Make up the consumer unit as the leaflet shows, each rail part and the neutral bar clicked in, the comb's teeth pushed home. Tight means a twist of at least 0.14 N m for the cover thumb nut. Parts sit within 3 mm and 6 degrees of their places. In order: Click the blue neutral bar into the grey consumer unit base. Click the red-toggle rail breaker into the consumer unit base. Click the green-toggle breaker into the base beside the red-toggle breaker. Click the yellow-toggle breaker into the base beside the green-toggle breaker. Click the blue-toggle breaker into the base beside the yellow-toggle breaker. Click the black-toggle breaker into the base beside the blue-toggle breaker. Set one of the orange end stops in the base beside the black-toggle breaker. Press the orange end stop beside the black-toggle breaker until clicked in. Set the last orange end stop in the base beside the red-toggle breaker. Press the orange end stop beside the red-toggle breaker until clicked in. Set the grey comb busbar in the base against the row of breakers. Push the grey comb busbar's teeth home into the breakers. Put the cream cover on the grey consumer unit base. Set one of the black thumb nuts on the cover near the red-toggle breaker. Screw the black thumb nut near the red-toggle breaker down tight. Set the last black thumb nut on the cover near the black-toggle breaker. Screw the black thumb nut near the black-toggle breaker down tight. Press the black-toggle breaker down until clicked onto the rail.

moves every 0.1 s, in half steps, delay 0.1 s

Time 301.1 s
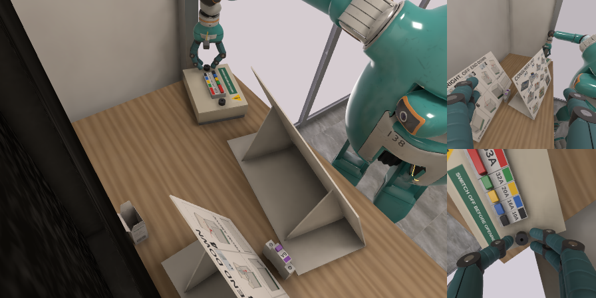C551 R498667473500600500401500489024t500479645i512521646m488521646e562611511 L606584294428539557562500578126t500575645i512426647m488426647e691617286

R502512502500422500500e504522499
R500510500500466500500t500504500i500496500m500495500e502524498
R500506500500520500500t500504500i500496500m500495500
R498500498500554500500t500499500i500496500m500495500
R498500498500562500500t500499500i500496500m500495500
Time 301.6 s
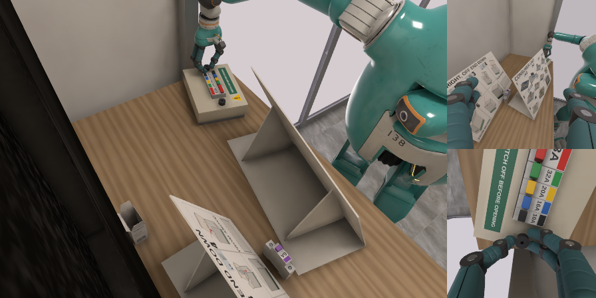C551 R498669473500600499417500444016t500483645i512516646m488516646e562613511 L607584294428539557562500578126t500575645i512426647m488426647e691617286

R498500498500564500500i500495500m500501500
R498500500500564498500m500501500
R500500500500564498500i500495500
R500500500500564500500i500495500e502500500
R498500500500564500500t500504499i500498499m500496499
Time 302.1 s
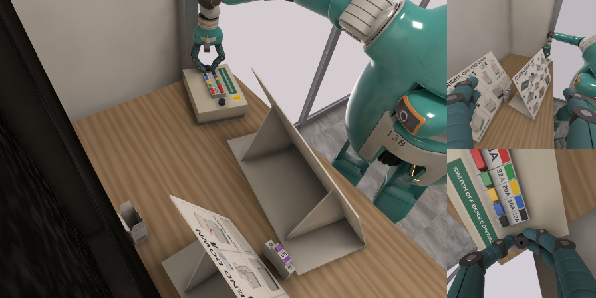C551 R498669473501600500400501502015t500481646i512511647m488516647e562616510 L606584294428539557562500578126t500575645i512426647m488426647e691617286

R498500500500564500500t500509497i500495497m500492497
R498500500498564500500t500511496m500491497
R498500502498564500500t500512495i500494497m500491496
R498500502500564498500t500513495i500493497m500489496
R498500502500564498500t500513494e496504497
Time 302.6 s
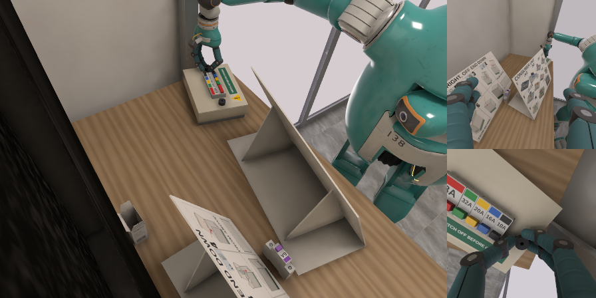C551 R497669472500600499419501559010t500483645i512508645m488515646e562618510 L606584294428539557562500578126t500575645i512426647m488426647e691617286

R498500502500562500500t500515494i500492497m500487495
R500500502500562500500t500513495i500494498m500488496
R500500502500564500500t500515494i500493497m500487495
R500500502500564498500t500513495i500494498
R500500502498564498500e498498500
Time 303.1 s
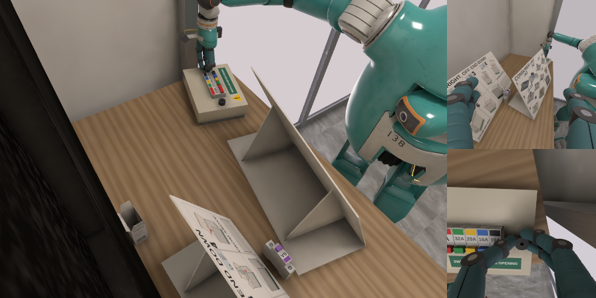C551 R497669473500600500467500594009t500484645i512506645m488514646e562621509 L606584294428539557562500578126t500575645i512426647m488426647e691617286

R500500502498564500500
R500500502500564500500
R500500502500564500500t500514494
R500500500500548500500
R500500500500522500500t500515494m500486495
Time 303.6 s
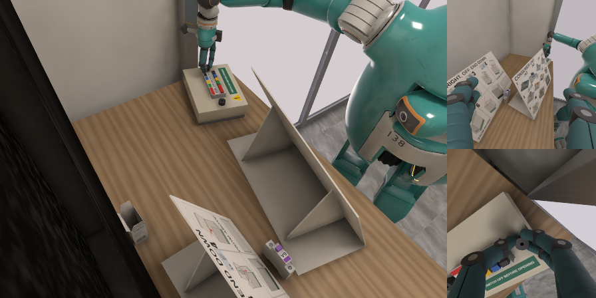C551 R497669473500600500527500596009t500484645i512506645m488514646e562623508 L606584294428539557562500578126t500575645i512426647m488426647e691617286

Rt500517493i500493497m500484494
Rt500519491i500491496m500482493
Rt500520490i500491495m500481492
Rt500510496i500495498m500490497
R500498500t500499500i500501500m500499500
Rt500498500i500502500m500501500
Rt500497500i500503500m500503500
Rt500497500i500504500m500504500
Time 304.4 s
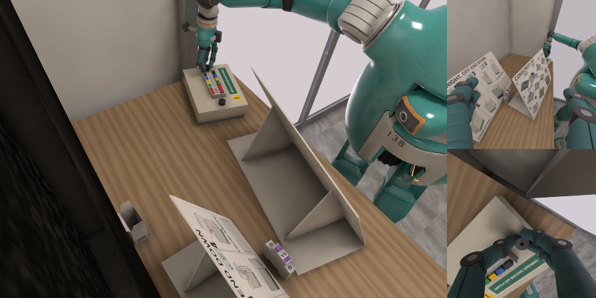C551 R497669473500600500536500593012t500483645i512507645m488516647e562623508 L606584294428539557562500578126t500575645i512426647m488426647e691617286

Rt500496500i500510501m500504500
Rt500497500i500514501
Rt500499500i500514501m500501500
Ri500506501
hold
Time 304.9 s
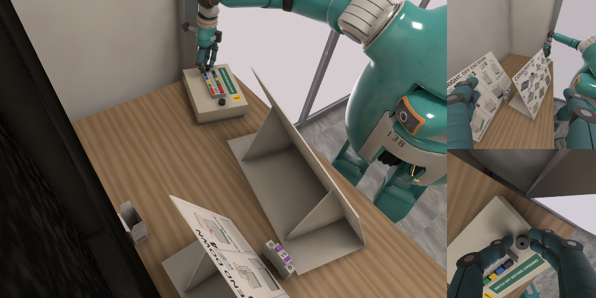C551 R497669473500600500536500593024t500479645i512520646m488520647e562623508 L606584294428539557562500578126t500575645i512426647m488426647e691617286

R500498500500486500500
R500492498500458500500i500499500
R500488498500438500500
R500490498500428500500
R500496498500426500500
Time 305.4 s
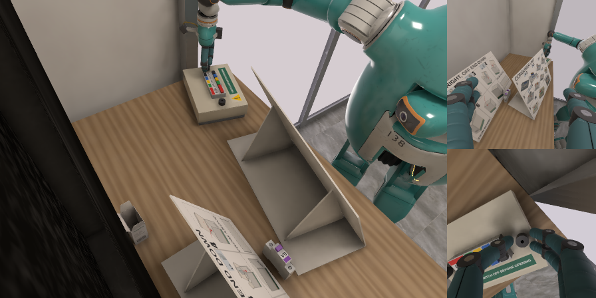C551 R497667473500600499503501600024t500479645i512520647m488520647e561621509 L606584294428539557562500578126t500575645i512426647m488426647e691617286

R500504498500424502500
R502510500500428502500t500504501i500494500m500494500
R502510500502438500500
R500508498502466500500t500505500m500494500
R500504500500508500500t500500499i500494500m500494500e502496502
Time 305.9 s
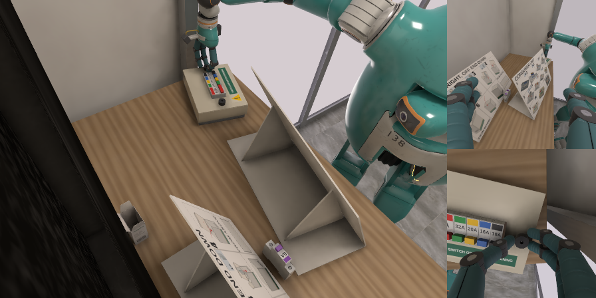C551 R497669473500600500442500582017t500482646i512516647m488516647e561618509 L606584294428539557562500578126t500575645i512426647m488426647e691617286

R500504502498534500500i500494500m500499500
R500502502500542500500t500499500i500494500m500499499
R500502500500544500500i500494500
R498502500500544500500i500499499m500498499
R500500500498544498500t500507497i500495497m500492497
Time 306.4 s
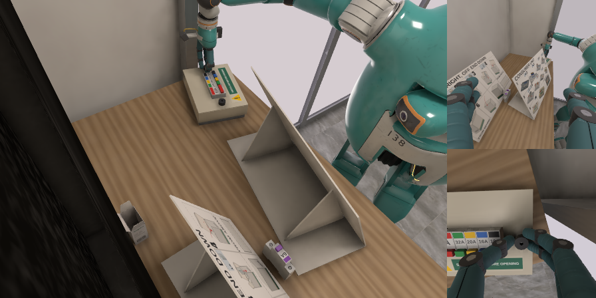C551 R497669473500600500471500596014t500481646i512509647m488516647e562619509 L606584294428539557562500578126t500575645i512426647m488426647e691617286

R500500500498542498500t500515494i500489495m500486495
R500500500500542500500t500522490i500484492m500480492
R500500500500542500500t500518492i500488494m500482493
R500500500500532500500t500518491i500489494m500481492
R502500500500516500500t500519491i500489495m500480492
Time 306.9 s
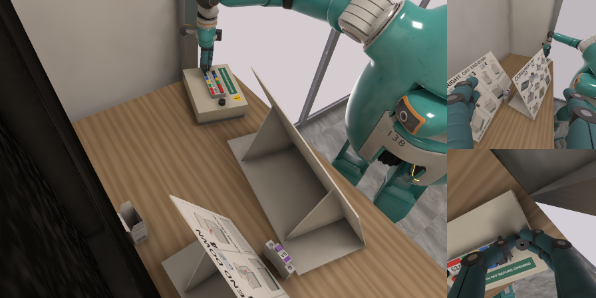C551 R497669473500600499511500599008t500484645i512505645m488515647e561621508 L606584294428539557562500578126t500575645i512426647m488426647e691617286

Rm500479492
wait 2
Rt500510496i500496498m500489496
R502498500t500500499i500501500m500499500
Rt500498500i500502500m500501500
Rt500497500i500503500m500503500
Rt500497500i500504500m500503500
Rt500497500i500504500m500504500
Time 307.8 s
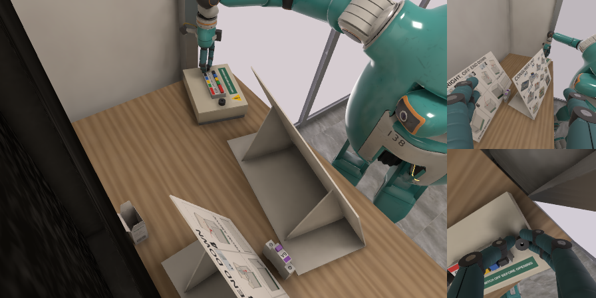C551 R497669473500600500515500599013t500482645i512505645m488518647e561622508 L606584294428539557562500578126t500575645i512426647m488426647e691617286

Rt500498500i500504500
Rt500501500i500503500m500501500
Ri500503500
Ri500501500
R500498500500486500500i500501500
R500492498500460500500t500499500i500507501
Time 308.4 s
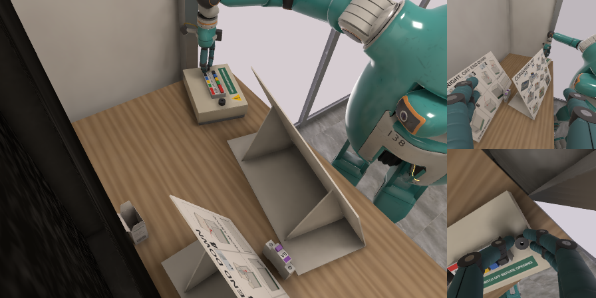C551 R497669473500600499515500599017t500481645i512511645m488520647e562622508 L606584294428539557562500578126t500575645i512426647m488426647e691617286

R500490498500434502500
R500496498500416502500
R500504498500416500500t500503501i500498502m500494500
R502508498502430500500i500497501
R502508500m500494500
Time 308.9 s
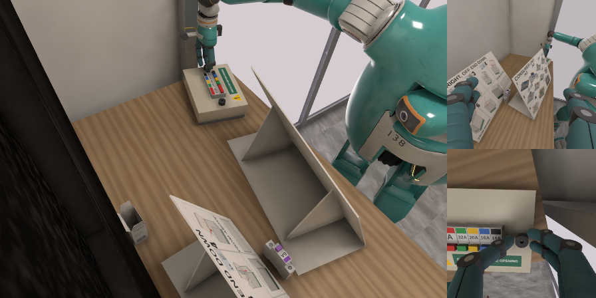C551 R497668473501600499455501589021t500480645i512517646m488519647e561618509 L606584294428539557562500578126t500575645i512426647m488426647e691617286

R500504500500508500500t500499500i500494500m500493499
R500504502498534500500t500498500m500499499
R498502502500542500500i500495500m500499499
R498502500500544500500i500494500
R500500500500544500500i500494500
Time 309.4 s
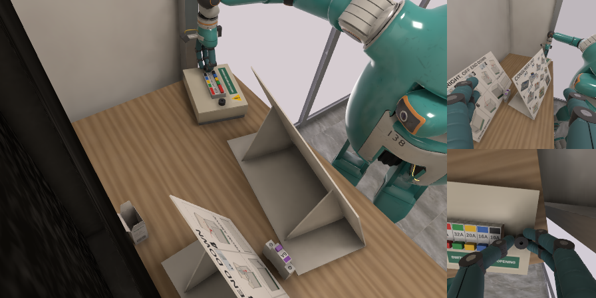C551 R497669473500600500459501591015t500480646i512510647m488515647e562619509 L606584294428539557562500578126t500575645i512426647m488426647e691617286

R500500500500542500500t500505498i500496498m500495498e502502500
R500500500500542498500t500515494i500490494m500488495
R502500500500544498500t500523489i500485491m500481492
R502500500500544500500t500524488i500484491m500479491
R502498500500532500500t500522489i500486493
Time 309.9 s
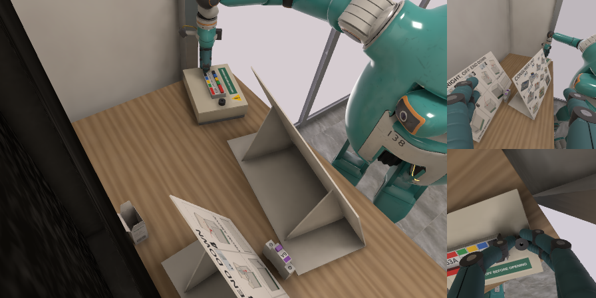C551 R497669473501600500500500600009t500484644i512504645m488515646e561621509 L606584294428539557562500578126t500575645i512426647m488426647e691617286

R502498500500516500500t500522489i500492496m500478490
Ri500500501m500476489
Rt500521490i500497499m500477490
hold
Rt500511496i500498499m500488496
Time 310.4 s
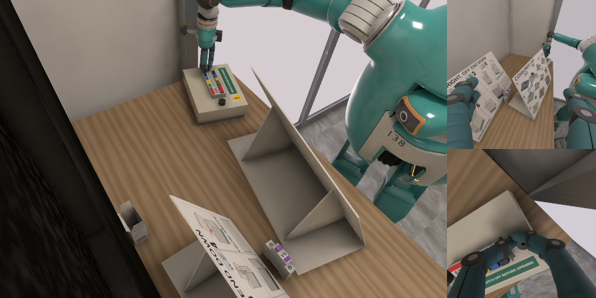C551 R497669473500600500515500599002t500486644i512494640m488515646e561622508 L606584294428539557562500578126t500575645i512426647m488426647e691617286

R499498504t500500499i500501500m500499500
Rt500499500i500502500m500501500
Rt500498500i500504501m500503500
Rt500498499i500506501m500504499
Rt500496500i500515504m500505500
Rt500494500i500525506m500503500
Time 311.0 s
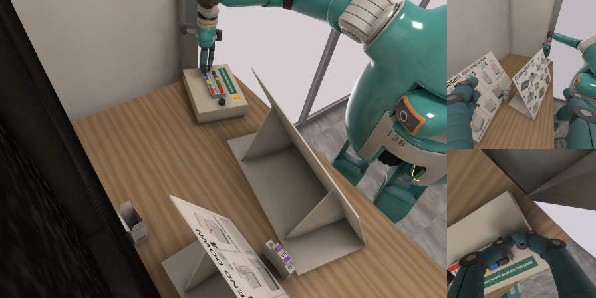C551 R497669473500600500515500599007t500482645i512494639m488518647e561622508 L606584294428539557562500578126t500575645i512426647m488426647e691617286

Rt500496501i500530507m500501500
Rt500499501i500531507m500499500
Rt500502501i500516504
R500496498500484500500i500501501
R500492498500458500500t500501500i500493500
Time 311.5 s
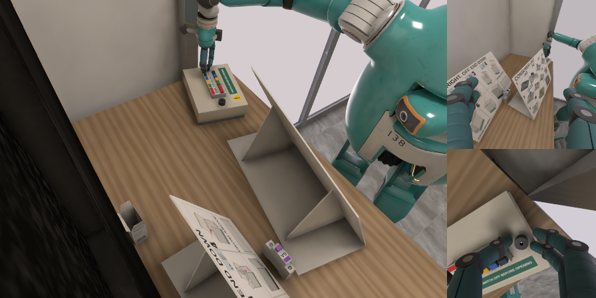C551 R497669473500600500515500599029t500478645i512527647m488520647e562622508 L606584294428539557562500578126t500575645i512426647m488426647e691617286

R500492498500434502500
R500496498500416502500
R500502498500418500500t500505500i500494500m500495500
R502508498500432500500i500494500
R500510498500464500500i500494500m500495500
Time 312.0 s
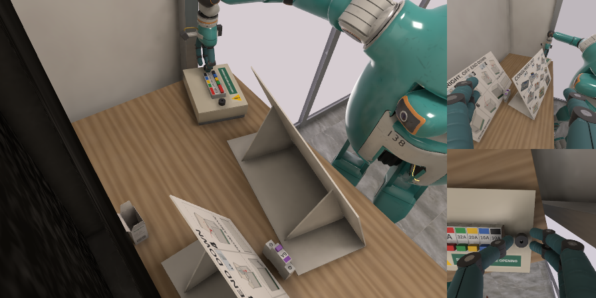C551 R497668473500600500455500589023t500480645i512520647m488519647e561618509 L606584294428539557562500578126t500575645i512426647m488426647e691617286

R500506500500508500500t500499500i500494500m500495500
R500502502500534500500i500494500m500499500
R498502502500544500500i500494500
R498502500500544500500i500494500m500501500
R498500500500544500500i500494500
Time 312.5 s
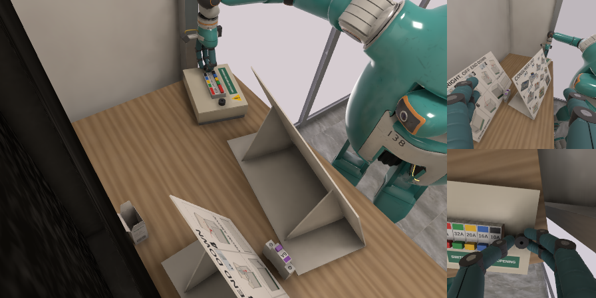C551 R497669473500600500459500591015t500481646i512511647m488515647e562619509 L606584294428539557562500578126t500575645i512426647m488426647e691617286

R500500502500544500500t500501500i500497500m500499500
R500500502500544500500t500511496i500492496m500491497
R500500500500542500500t500522491i500485492m500482493
R500500500498542498500t500522490i500484491m500481492e500500500
R502500500498532498500t500519491i500488494m500481492
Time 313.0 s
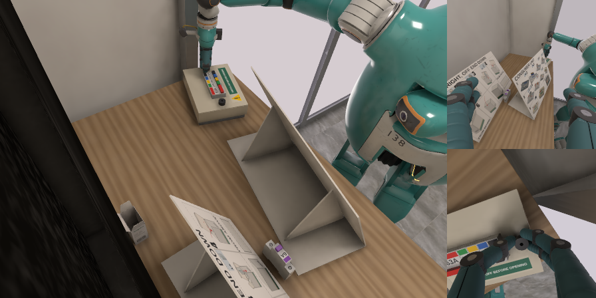C551 R497669473500600500500500600009t500484645i512504645m488515647e562622508 L606584294428539557562500578126t500575645i512426647m488426647e691617286

R502500502500516500500t500521489m500478490
Rt500524487i500491495m500476489
Rt500525486i500490495m500475488
hold
Rt500513494i500495498m500487495
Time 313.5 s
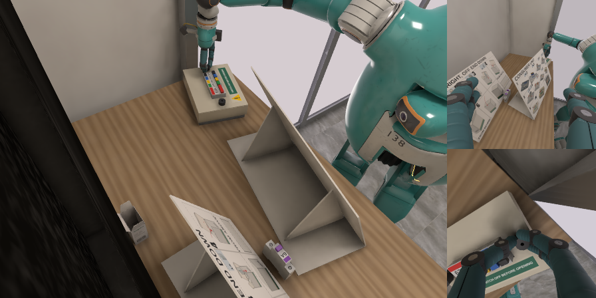C551 R497669473500600499515501599006t500485644i512500644m488515647e562621509 L606584294428539557562500578126t500575645i512426647m488426647e691617286

Rt500499500i500500499m500500501
R500498502t500498500i500502500m500501500
Rt500498500i500503500m500503500
Rt500497500i500504500m500504500
Rt500497500i500505500m500504500
Rm500504500
Rt500501500i500505501m500502500
R502500500t500502500i500505501m500499500
hold
R502496500500484500500
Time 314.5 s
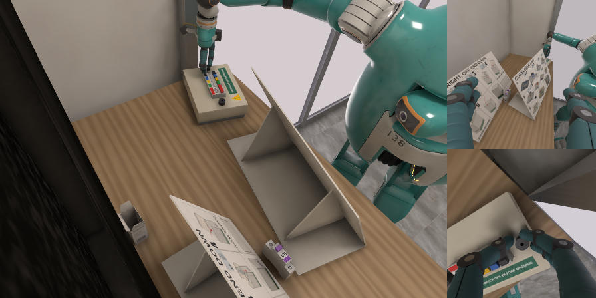C551 R497669473500600499515501599015t500481645i512505643m488521647e561621508 L606584294428539557562500578126t500575645i512426647m488426647e691617286

R502492500500458500500
R502492498500434500500
R503496496500418502500i500502501
R502502498502416502500t500504501i500501503m500494500
R502508500502430502500
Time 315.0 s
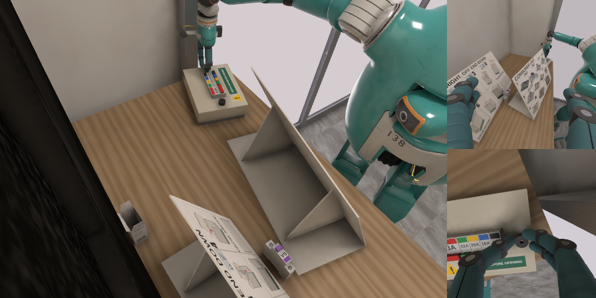C551 R497668473500600499470501595016t500481645i512509644m488520647e561619509 L606584294428539557562500578126t500575645i512426647m488426647e691617286

R500508500500464500500t500499501i500504502m500494500
R500506502500506500500t500501499i500501500m500498499
R500504500500532500500t500513494i500491496m500491496
R500502500500540500500t500525488i500481492m500483493
R498500502500540500500t500532482i500476488m500477489
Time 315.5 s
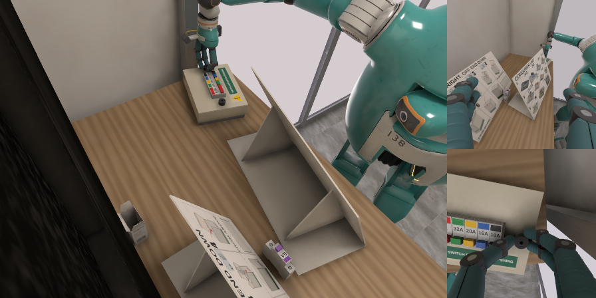C551 R497669473500600500451500587013t500483645i512511646m488514647e562618510 L606584294428539557562500578126t500575645i512426647m488426647e691617286

R498500502500540500500i500479489
R498500502498540500500t500530483i500481490m500477489
R500498502498540498500i500484492
R502498502500540498500t500528484i500488494m500474488
R502498502500542500500
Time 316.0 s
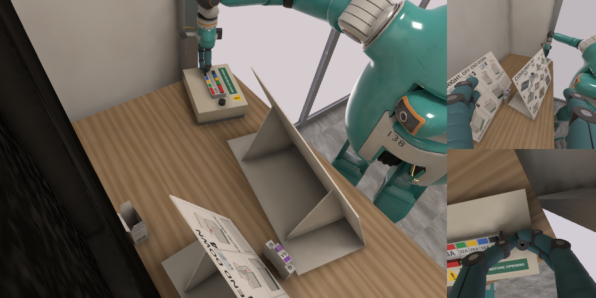C551 R497669473500600499487501599005t500486644i512502644m488515646e561621509 L606584294428539557562500578126t500575645i512426647m488426647e691617286

R502498502500532500500
R502500502500516500500
Ri500491495m500472486
hold
hold
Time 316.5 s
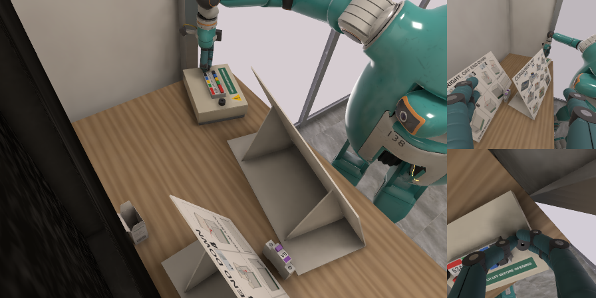C551 R497669473500600500509500600005t500487644i512501643m488516647e561622508 L606584294428539557562500578126t500575645i512426647m488426647e691617286

R504500503500518500500t500529483i500491495m500471485
R502500502498534500500
R502500502498540498500t500530482m500470484
R502500502500538498500
R504500503500524500500
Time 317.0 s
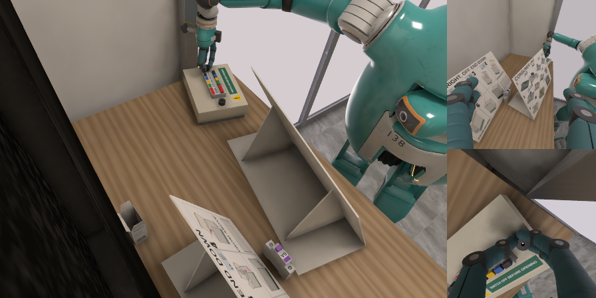C551 R496669473501600500532500595004t500487644i512501643m488516647e561623508 L606584294428539557562500578126t500575645i512426647m488426647e691617286

hold
Ri500494497m500468483
hold
R500500500500500500500
hold
hold
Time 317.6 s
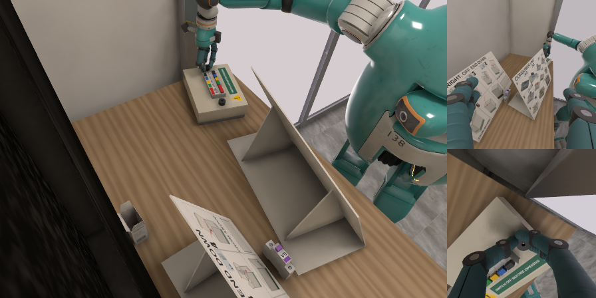C551 R496669473500600500537500593003t500488644i512499642m488517647e561624508 L606584294428539557562500578126t500575645i512426647m488426647e691617286

Ri500495498m500467482
R500500500500500500500
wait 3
Rt500527484i500497498m500468483
R502500502t500514493i500498499m500483493
R504498503498506500500t500499500i500501500m500499500e505492505
Rt500498500i500502500m500501500e505486507
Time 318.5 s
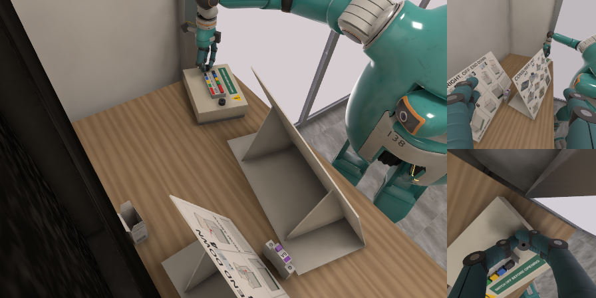C551 R496669473500600500536500593003t500488644i512499643m488517647e561624507 L606584294428539557562500578126t500575645i512426647m488426647e691617286

Rt500498500i500503500m500503500
Rt500498500i500505501m500504500
Rt500498500i500505501m500504500
Rt500498500i500506501m500502500
Rt500499500m500499500
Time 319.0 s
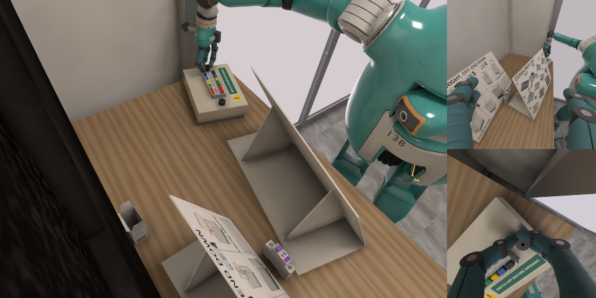C551 R496669473500600500538500592011t500483645i512501643m488521647e561622508 L606584294428539557562500578126t500575645i512426647m488426647e691617286

Rt500501500i500505501m500498500
hold
R502500500
Ri500503501e503488505
hold
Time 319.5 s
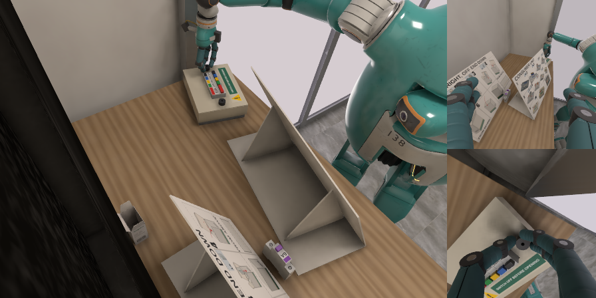C551 R497669473501600499538500592012t500483645i512505643m488520647e561622508 L606584294428539557562500578126t500575645i512426647m488426647e691617286

hold
Rt500501499
hold
hold
R500494500i500501501
R500486500
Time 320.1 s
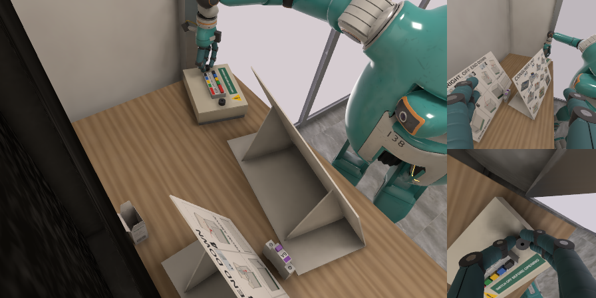C551 R497669473501600499538500592013t500483644i512506643m488520647e561620509 L606584294428539557562500578126t500575645i512426647m488426647e691617285

R500478500
R500472498
R504478491507500497500t500499501i500508501m500499500
R510488480518500493500t500497501i500510502
R514494470526500491500i500510502e456456487
